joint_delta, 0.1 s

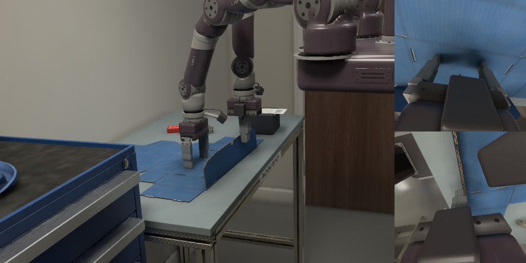R joints -20 49 31 98 -1 2 -71, 368 -80 847, 0 0 -100, 100 2 0, 0. L joints -22 74 18 61 0 27 23, 492 15 795, 1 0 -100, 2 -100 0, 94. Torso joints 817. Base. Camera -206 1253 1266, 47 -84 -26, -88 -47 -6

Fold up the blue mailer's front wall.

R513527481459512530477501 L501516500490504498494501 T499 B500500500
